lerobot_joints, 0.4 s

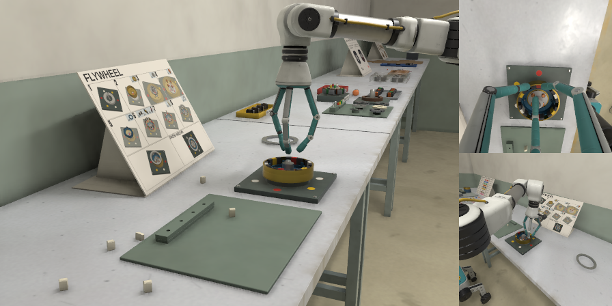R joints 84 78 -70 110 92 -96 -121, 521 -461 71, -1 5 -100, -89 46 3, 28, tips 0 -21 199, 18 10 200, -17 10 199. Torso joints 257. Base. Camera 207 598 356, 39 -88 -26, -91 -41 0
{"j1.pos": 83.8, "j2.pos": 77.6, "j3.pos": -70.3, "j4.pos": 109.7, "j5.pos": 92.0, "j6.pos": -96.2, "j7.pos": -120.6, "grip.pos": 16, "thumb_x.pos": 0.0, "thumb_y.pos": -20.6, "thumb_z.pos": 199.4, "index_x.pos": 17.8, "index_y.pos": 10.2, "index_z.pos": 199.7, "middle_x.pos": -17.3, "middle_y.pos": 10.0, "middle_z.pos": 199.5, "t1.pos": 256.8, "forward.pos": 0.0, "left.pos": 0.0, "turn_left.pos": 0.0}

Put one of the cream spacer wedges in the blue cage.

{"j1.pos": 87.2, "j2.pos": 68.6, "j3.pos": -72.2, "j4.pos": 102.1, "j5.pos": 91.9, "j6.pos": -96.6, "j7.pos": -115.2, "grip.pos": 16, "thumb_x.pos": 0.0, "thumb_y.pos": -20.6, "thumb_z.pos": 199.4, "index_x.pos": 17.3, "index_y.pos": 9.5, "index_z.pos": 199.5, "middle_x.pos": -16.7, "middle_y.pos": 10.1, "middle_z.pos": 199.3, "t1.pos": 256.2, "forward.pos": 0.0, "left.pos": 0.0, "turn_left.pos": 0.0}
